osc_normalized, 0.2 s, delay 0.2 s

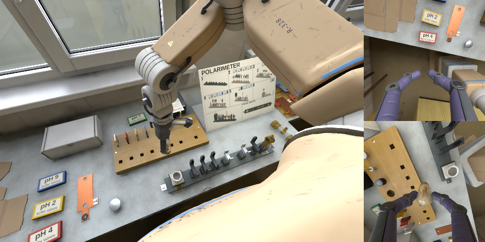R 348 -166 155, 0 0 -100, -78 63 0, 26, tips 0 -21 146, 0 22 146. L 274 330 248, -2 0 -100, 0 -100 0, 14, tips 0 16 146, 0 -15 147. Base. Head -35 51. Camera 79 -42 650, 51 -36 -78, -58 -82 0

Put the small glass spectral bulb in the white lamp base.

[-0.180, 0.045, 0.039, 0.002, -0.006, 0.625, 0.82, 0.000, 0.000, 0.000, 0.000, 0.000, 0.000, 0.000, 0.000, 0.000, 0.000, 0.000, 0.000, 0.77, 0.000, 0.000, 0.000, 0.000, 0.000, 0.000, 0.000, 0.000, 0.000, 0.000, 0.000]
